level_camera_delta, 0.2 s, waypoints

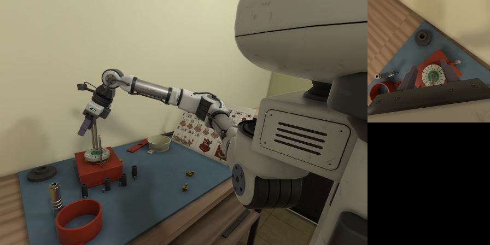R -355 261 660, -49 87 -5, -11 0 99, 59. Base. Camera 1362, 2 30 95, 100 -7 0

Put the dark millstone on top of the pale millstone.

R447485489500530500500 B500500500
